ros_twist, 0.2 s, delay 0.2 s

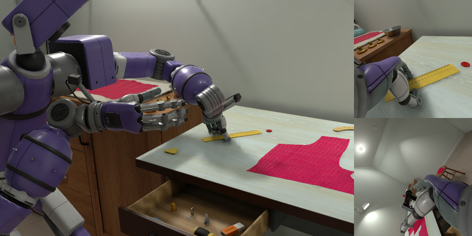R 515 54 287, 44 89 13, 90 -44 -4, 96, tips 15 -12 123, 21 106 124, 4 106 125, -13 107 122. L 356 539 -4, 21 26 -94, 78 -63 0, 19, tips 18 -20 106, 18 -65 107, 6 -44 74, -10 -40 66. Camera 1034 -572 524, -59 74 -33, 79 61 -5

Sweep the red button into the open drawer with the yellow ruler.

right_twist: {linear: {x: 0.000, y: 0.000, z: 0.000}, angular: {x: 0.00, y: 0.00, z: 0.00}}
right_gripper: {position: 0.096}
right_thumb: {thumb_x: 0.000, thumb_y: 0.000, thumb_z: 0.000}
right_index: {index_x: 0.000, index_y: 0.000, index_z: 0.000}
right_middle: {middle_x: 0.000, middle_y: 0.000, middle_z: 0.000}
right_ring: {ring_x: 0.000, ring_y: 0.000, ring_z: 0.000}
left_twist: {linear: {x: 0.000, y: 0.000, z: 0.000}, angular: {x: 0.00, y: 0.00, z: 0.00}}
left_gripper: {position: 0.003}
left_thumb: {thumb_x: 0.000, thumb_y: 0.000, thumb_z: 0.000}
left_index: {index_x: 0.000, index_y: 0.007, index_z: -0.001}
left_middle: {middle_x: 0.000, middle_y: 0.000, middle_z: -0.012}
left_ring: {ring_x: 0.000, ring_y: 0.000, ring_z: -0.011}
